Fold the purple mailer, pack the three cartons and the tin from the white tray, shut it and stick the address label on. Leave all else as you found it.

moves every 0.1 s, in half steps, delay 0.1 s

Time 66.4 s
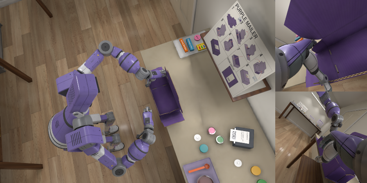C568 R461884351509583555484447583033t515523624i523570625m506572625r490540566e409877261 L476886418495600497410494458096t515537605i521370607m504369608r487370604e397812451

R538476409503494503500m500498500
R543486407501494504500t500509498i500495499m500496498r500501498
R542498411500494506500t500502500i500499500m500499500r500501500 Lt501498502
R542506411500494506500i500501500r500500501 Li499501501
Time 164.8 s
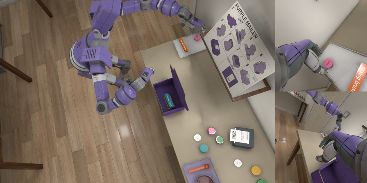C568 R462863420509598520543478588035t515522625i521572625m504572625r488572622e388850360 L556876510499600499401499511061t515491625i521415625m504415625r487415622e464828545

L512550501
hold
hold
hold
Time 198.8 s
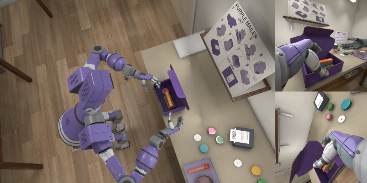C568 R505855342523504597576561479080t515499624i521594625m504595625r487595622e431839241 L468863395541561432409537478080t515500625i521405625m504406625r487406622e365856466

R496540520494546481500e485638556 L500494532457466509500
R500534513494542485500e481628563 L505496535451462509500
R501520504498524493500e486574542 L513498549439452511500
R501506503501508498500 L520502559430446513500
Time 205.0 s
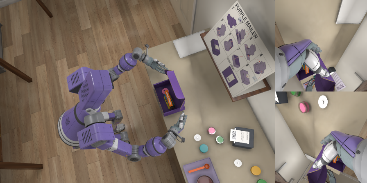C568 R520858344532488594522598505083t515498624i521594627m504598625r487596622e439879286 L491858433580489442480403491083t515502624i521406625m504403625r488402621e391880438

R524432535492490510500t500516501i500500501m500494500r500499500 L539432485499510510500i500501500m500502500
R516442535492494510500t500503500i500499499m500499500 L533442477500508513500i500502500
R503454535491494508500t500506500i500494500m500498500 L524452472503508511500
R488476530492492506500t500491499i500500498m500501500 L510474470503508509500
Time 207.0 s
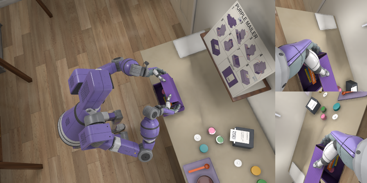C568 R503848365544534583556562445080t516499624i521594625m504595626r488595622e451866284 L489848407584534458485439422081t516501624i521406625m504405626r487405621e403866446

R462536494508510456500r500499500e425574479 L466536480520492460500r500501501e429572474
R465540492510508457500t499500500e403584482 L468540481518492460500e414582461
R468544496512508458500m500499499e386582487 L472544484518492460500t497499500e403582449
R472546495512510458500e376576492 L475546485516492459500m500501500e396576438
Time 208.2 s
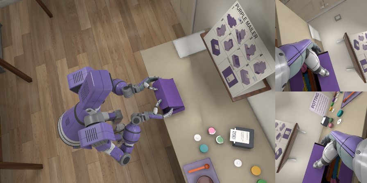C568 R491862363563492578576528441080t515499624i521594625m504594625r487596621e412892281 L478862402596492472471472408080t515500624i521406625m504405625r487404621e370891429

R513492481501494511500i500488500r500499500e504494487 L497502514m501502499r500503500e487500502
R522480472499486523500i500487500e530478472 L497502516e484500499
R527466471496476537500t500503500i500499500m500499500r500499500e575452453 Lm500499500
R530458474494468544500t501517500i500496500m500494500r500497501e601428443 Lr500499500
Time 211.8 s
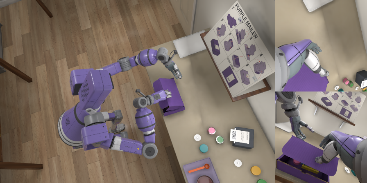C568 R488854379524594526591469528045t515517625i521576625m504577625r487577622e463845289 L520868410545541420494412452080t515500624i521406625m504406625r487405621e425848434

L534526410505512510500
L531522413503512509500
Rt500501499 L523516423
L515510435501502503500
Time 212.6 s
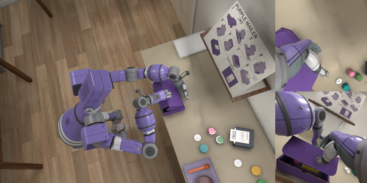C568 R487854379524594526591469528045t515517624i521576625m504577625r487577622e463845289 L528874379534546418496414450080t515500624i521406625m504406625r487405621e436842413

hold
hold
R501502503498500499500
R503508511487506496500
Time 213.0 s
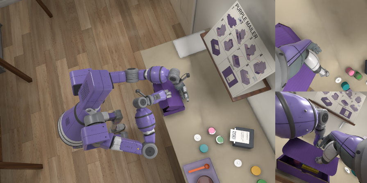C568 R487854379524594526591469528045t515517624i521576625m504577625r487577622e463845289 L528874377534546418496414449080t515500624i521406625m504406625r487405621e436843413

R504516520479510493500t500502500
R507524517485508495500
R510530508494504500500
R511534504495500509500t502502501
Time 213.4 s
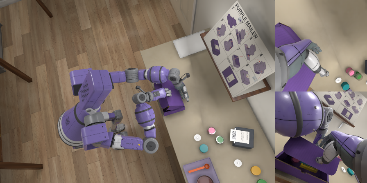C568 R489858381528595514592470526044t514517624i521576625m504577625r487577622e464845297 L528874378534546418496414450080t515500624i521406625m504406625r487405621e436842413

R511534504495500515500
R509534503495500515500
R506534500496500511500t502504500
R501532498501500503500t502505500
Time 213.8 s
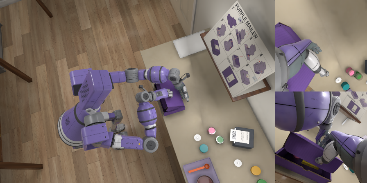C568 R490864382518598510594480527047t514514625i521576625m504577625r487577622e464847298 L528874378534546418496414449080t515500624i521406625m504406625r488405621e436842413

R493532496505500491500t502507499e493516483
R487532496506500483500t502509499m500498500 Le500498506
R485530495506500483500t502510499
R483528494502500494500t502511499m500496500
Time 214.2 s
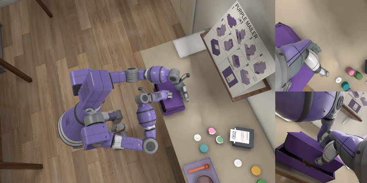C568 R488870381526596513592472527050t515513625i521577625m504579625r487577622e462850294 L528874378534546418495414449080t515500624i521406625m504406625r488405621e436842413

R481526494498500506500t501511499
R480522496496500518500t501511499i500498500m500493500
R482520496492500529500t500511499i500497500m500490499
R491524497489500540500m500489499
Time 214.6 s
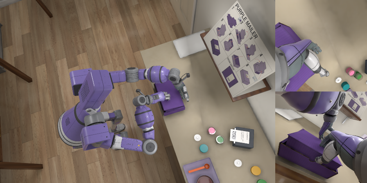C568 R484874380520597512593477527044t516520624i521577625m504581626r487577622e462852295 L528874378534546418496414449080t515500624i521406625m504406625r488405621e436842414

R496524499487500546500t500504499i500499500m500491498 Lr499500501
R498516499490500530500t499498500i500501500m500494499
R500504500496500511500t499494500
Rt499493501m500502500 Lr500501500
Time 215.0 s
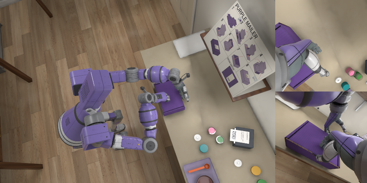C568 R482878379495600504596503528035t516524624i521576625m504571624r487577622e462851298 L528874378534546418496414449080t515500624i521406625m504406625r487405622e436842414

Rm500505500
hold
Rt500499500m500503501
Rm500503501 Lr500500499
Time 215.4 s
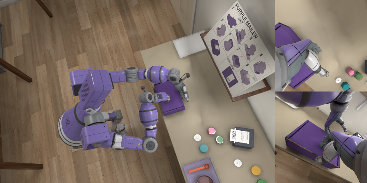C568 R482877379495600504596504528043t515518624i521577625m504575624r487577622e462851298 L528874378534546418496414450080t515500624i521406625m504406625r487406622e436842414

hold
R501496498t500503500i500497500m500499501r500497500 L502492501
R502462494501494498500t500505500i500495500m500497501r500495500e509476492 L508456503501500498500
R505426485504482495500t500505500i500495500m500496500r500495500e515458475 L508422509503504497500
R509430461509456491500t500504500i500495500m500495500r500495500 L480430521511524485500
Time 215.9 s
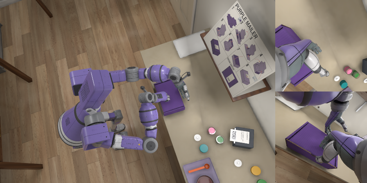C568 R483869378496600505594502534036t515522624i521572625m504572625r487573622e464847295 L529865378533547418494414449080t515500624i521406625m504406625r487406621e437837414

R514454439513430487500t501507498i500496499m500498499 L448456535520544473500
R516468427513418485500t500500499i500499500m500499500 L424482544526556466500
R516472425514412484500t500509498i500495499m500497499 L413494547530562461500
R516476434511412480500t499497501i500500501m500499500 L407502545530564461500
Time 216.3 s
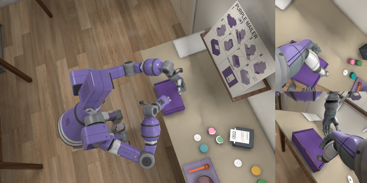C568 R485861364501599513560488580027t515526623i521568625m504569625r487570622e456843269 L514860387515556418454431444080t515501624i521406625m504406625r487406621e428846431

R517478442504414476500t500501500i500499500m500499500 L406504547530566461500e423534586
R516482457492418472500t500496502i500502501m500501501 L409502546528564461500e420522581
R515486469482418466500t500498501 L407502545530566461500
R508492482475424462500 L408502543529564463500
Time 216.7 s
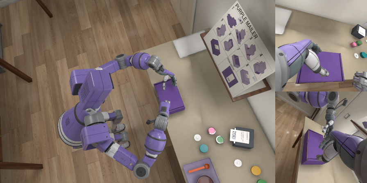C568 R489857354514598513498488599029t515525625i521569626m504569625r487570622e454839263 L493860398497571430415462465080t515501624i521406625m504406625r487406621e411852449

R508494488470426458500 L408502543530564461500
R507496492466428455500 L405502544530566461500
R508498496465432453500 L403502544530566461500
R506500500466434451500 L404502542527564463500
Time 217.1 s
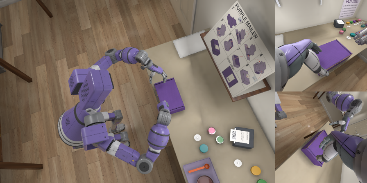C568 R491856351541591504448520583030t515524625i521569626m504569626r487570622e459835270 L473861409492587451400494505080t515501624i521406625m504406625r487406621e392853461

R506500500465434448500 L401502543530564461500
R506502500465436448500e513474519 L404502542530564461500
R506502500464438450500 L404502542529564463500
R508502501464440450500 L404504542529562463500
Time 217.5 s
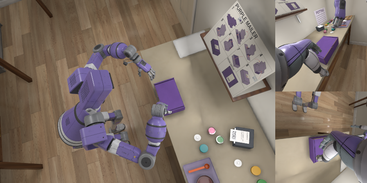C568 R494855351570571509433562541030t515524625i521569626m504569626r487570622e462830275 L452862419502596473416516551080t515501624i521406625m504406625r487406621e368848470

R508502501466440451500 L406504542527560465500
R509502499468440451500 L438502528518540477500e421434510
R511502497466440451500 L475500511508518490500e469460504
R511502497476458465500
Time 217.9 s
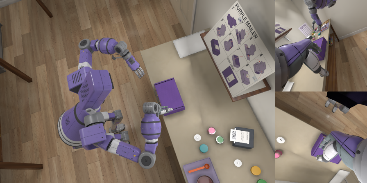C568 R497855352584546529454588493030t515524625i521569626m504569626r487570622e462828274 L440862426514598484439521576080t515501624i521406625m504406625r487406621e351836473

R504502499488480485500
hold
hold
hold
B505498500
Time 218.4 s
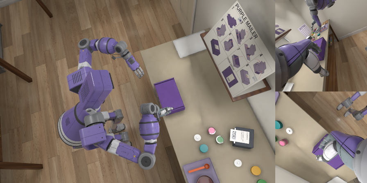C568 R497855352584543534460590484030t515524625i521569626m504569626r487570622e462828273 L440862426514598484439521576080t515501624i521406625m504406625r487406621e351836473

B517493500
B531488500
B543483500
B550480500
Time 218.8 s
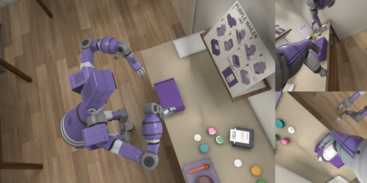C568 R507855351584543534460590484030t515524625i521569626m504569626r487570622e475828272 L449862425514598484439521576080t515501624i521406625m504406625r487406621e364836472

B552480500
B547482499
B537485499
R496496501501500498500 B524490500
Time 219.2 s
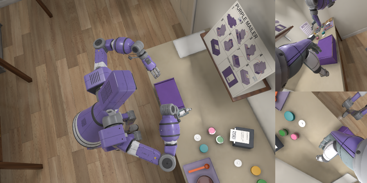C568 R531855349584543534460590484030t515524625i521569626m504569626r487570622e497828270 L473863423513598484439521576080t515501624i521406625m504406625r487406621e386836470

B510496500
hold
hold
R498500499
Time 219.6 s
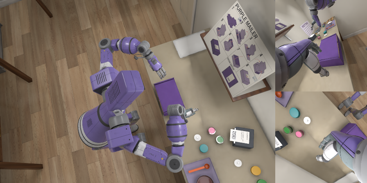C568 R535855349584542534461591485030t515524625i521569626m504569626r487570622e499828270 L477862423514598484439521576080t515501624i521406625m504406625r487406621e389836470

hold
hold
hold
R533510475501514498500t500503500i500497500m500497500r500497500
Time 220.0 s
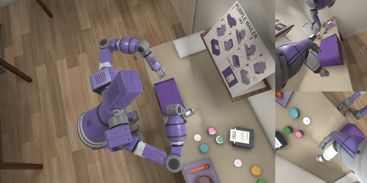C568 R535855349584542534461591485030t515524625i521569626m504569626r487570622e499828270 L477862423514598484439521576080t515501624i521406625m504406625r487406621e389836470

R567520450501528498500t500505499i500496499m500498499
R581524440501532498500t500502500i500498500m500498500
R578524442499532496500
R578524443499532496500
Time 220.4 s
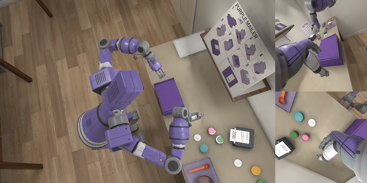C568 R549859338590541517460591493024t515528624i521566626m504567625r487567622e497830266 L477862423514598484439521576080t515501624i521406625m504406625r487406621e389836470

R580524442501532496500
R580524442501532496500
R577522445499530497500
R577528452499526497500
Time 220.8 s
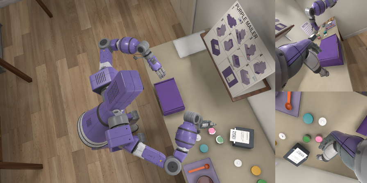C568 R566864324592539495461592502024t515527625i521566626m504567626r487567622e497832267 L477862423514598484439521576080t515501624i521406625m504406625r487406621e389836470

R573536459501522498500
R561544474501512498500
R551546485501504498500
R529528495
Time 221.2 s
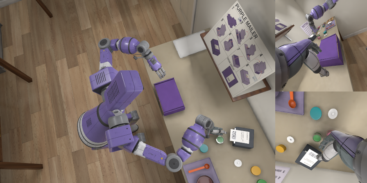C568 R581872315591538482463593507024t515527625i521566626m504567626r487567622e499835272 L477862423514598484439521576080t515501624i521406625m504406625r487406621e389836470

R510510501
hold
R499500502
hold
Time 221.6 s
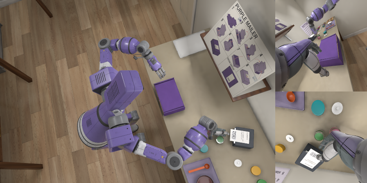C568 R583875315591538483463593507024t515527625i521566626m504567626r487567622e499835273 L477862423514598484439521576080t515501624i521406625m504406625r487406621e389836470

hold
R510512501499500497500t500502499i500497499m500499499r500498500
R520524502t501508498i500494498m500497499
R527524502499500496500t500502500i500498500m500499500
R530518497499500491500t501506499i500497500m500498500
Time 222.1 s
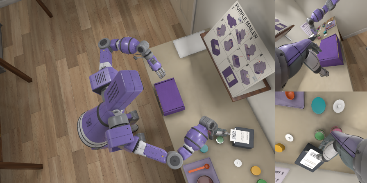C568 R586878315592536482464593507017t515531623i521562624m504565625r487565622e500837275 L477862423514598484439521576080t515501624i521406625m504406625r487406621e389836470

R533512496497500489500t501512496i500493498m500496499
R531506495498500487500t500499500i501500500m500499500
R520502498499500491500t499494502i500504501
R507502498
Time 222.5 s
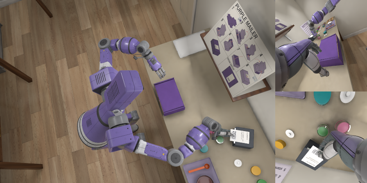C568 R593880314594528482472596505010t516536622i521560624m504563625r487565622e500838278 L477862423514598484439521576080t515501624i521406625m504406625r487406621e389836470

hold
Ri500501500
Rt500499500
hold
Rt500505500i500496500m500496500r500495500
Rt500505500
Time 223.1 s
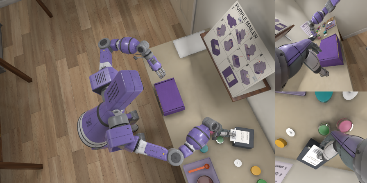C568 R593880314594528482473596505018t515530624i521564625m504563625r487565622e500839278 L477862423514598484439521576080t515501624i521406625m504406625r487406621e389836470

Rt500505500i500495500m500496500r500495500
Rt500504500i500495500m500496500r500495500
Rt500504500i500495500m500496500r500495500
Rt500504500i500495500m500495500r500495500
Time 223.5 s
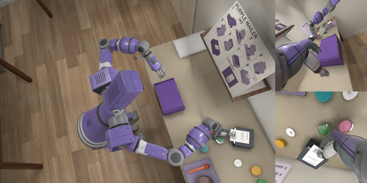C568 R593880314594528482473596505006t515536624i521557625m504558625r487557622e500839278 L477862423514598484439521576080t515501624i521406625m504406625r487406621e389836470

Rt500504500i500495500m500495500r500495500
Rt500504500i500495500m500495500r500496500
Rt500502499i500498499m500500499r500495500
R500500500t501507497i500496498m500500499
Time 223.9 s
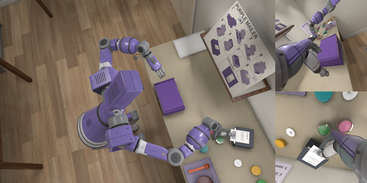C568 R593880314594528482473596505000t515539625i521553626m504553626r487552622e500838278 L477862423514598484439521576080t515501624i521406625m504406625r487406621e389836470

Rt501513495i499494497m500498499
Rt501514495i499493497m500497499
R496490501i499492496m500496498
R491472501501500503500r500499500e503480492
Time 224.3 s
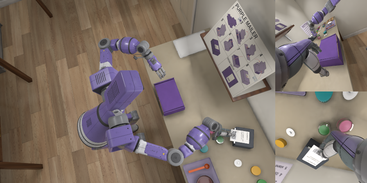C568 R593880314594527482473596505000t515542624i521553625m504553625r487549622e500838278 L477862423514598484439521576080t515501624i521406625m504406625r487406621e389836470

R477458505500500506500i500491497
R462450506501500509500
R448452510501498509500
R440452516501496509500
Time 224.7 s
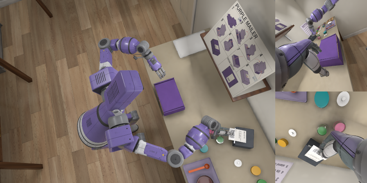C568 R587871315593532483468595506000t515542624i522552625m504553625r487548622e500833273 L477862423514598484439521576080t515501624i521406625m504406625r487406621e389836470

R432460526501490509500
R423470542500480506500
R418478551499474504500
R419482553499472504500
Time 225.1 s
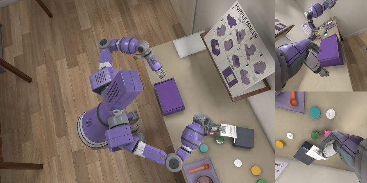C568 R571863323593537493463593502000t515542624i522552625m504553625r487548622e498831268 L477862423514598484439521576080t515501624i521406625m504406625r487406621e389836470

R419482553501472504500
R419482553501472504500
R419482553499472504500
R419482555499470504500e506488508
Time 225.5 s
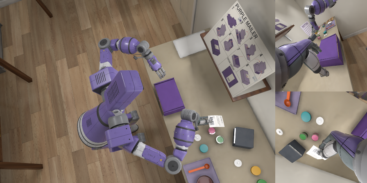C568 R554859336591539513461592494000t515542624i522552625m504553625r487548622e498830268 L477862423514598484439521576080t515501624i521406625m504406625r487406621e389836470

R420482556501472504500
R420482556500472506500
R437486544499478504500
R470494520499488502500
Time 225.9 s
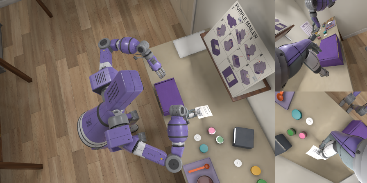C568 R536855349585542531461591485000t515542624i522552625m504553625r487548622e500828271 L477862423514598484439521576080t515501624i521406625m504406625r487406621e389836470

hold
hold
hold
B496499500
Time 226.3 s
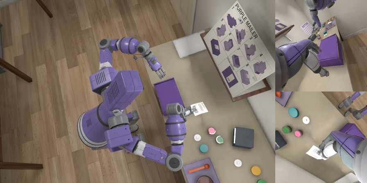C568 R534855350584543534461591484000t515542624i522552625m504553625r487548622e500828271 L477862423514598484439521576080t515501624i521406625m504406625r487406621e389836470

B484497500
B469493500
B455490499
B449489499
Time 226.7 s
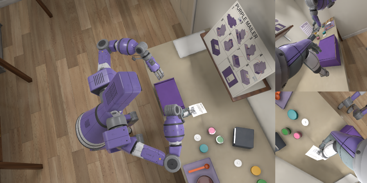C568 R527855346584543534460590484000t515542624i522552625m504553625r487548622e489828265 L470863419513598484439521576080t515501624i521406625m504406625r487406621e379836464

B449489499
Rt502512496m501495498 B457490500
B468493500
B483496500
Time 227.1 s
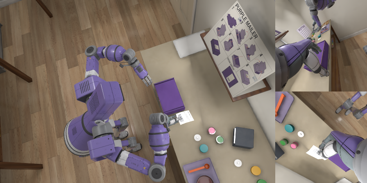C568 R507855335584542534461591484000t515541624i522552625m504553625r487548622e472828255 L450862408514598484439521576080t515501624i521406625m504406625r487406621e361836454

hold
hold
hold
hold
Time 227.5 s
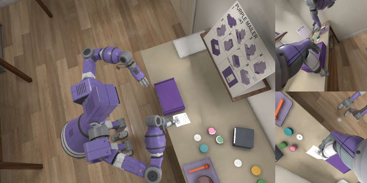C568 R506855334584543534460590484000t515541624i522552625m505553625r487548622e471828255 L449863407513598484439521576080t515501624i521406625m504406625r487406621e361836454

hold
hold
hold
hold
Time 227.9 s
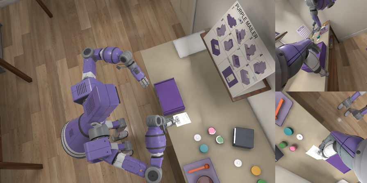C568 R506855334584543534461590484000t515541624i522552625m505553625r487548622e471828255 L449862407514598484439521576080t515501624i521406625m504406625r487406621e361836454

R499500504 L504500501i500502500m500501500r500502500
R491502529499502504500 L525504502501504503500t500494500i500508500m500506500r500507500e544548493
R484502556497504510500 L548506501504510506500t500489500i500513500m500512500r500512500e584572488
R480504573496504511500 L565508500506512506500t500488500i500513500m500512500r500513500
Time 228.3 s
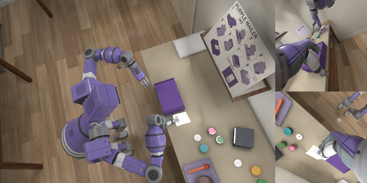C568 R504855338583545533459590484000t515541624i522552625m505553625r487548622e473828262 L452863406512598484441520578072t515497625i521411625m504410625r487410621e370845452

R474504584496504513500 L576510500506512506500t500489500i500513500m500512500r500512500
R469504593495506515500 L583510498508516509500t500490500i500505500m500511500r500506500
R466504605495506515500e509470614 L591510498508518509500t500491500i500505500m500505500r500505500
R468504603495506515500e499466611 L590510500508516509500t500497500i500503500m500504500r500504500
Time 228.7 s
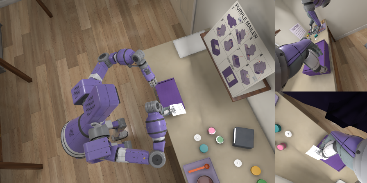C568 R499857357579555527448584483000t515541624i522552625m505553625r487548622e477825285 L469865406504599488449512585044t515483625i521424625m504425625r487423621e396851445

R466502603495506515500e489466610 L590510500508516507500t500497500e604478465
R469504595495504515500e482468601 L590510500508516507500t500495499i500503500m500503500
R483502558497502510500e486480563 L592510503508516507500t500499500i500501500m500501500
R494502519 L586510501508514507500t500495499i500503500m500502500
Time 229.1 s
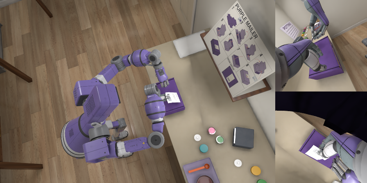C568 R492858378574564522439577481000t515541624i522552625m505553625r487548622e475819305 L488868406496600494460504592035t515478624i521428625m504428625r487427621e419845435

R501500498 L553506498505508504500t500501500i500499500m500499500
L517502499m500499500
hold
L499502504501500498500
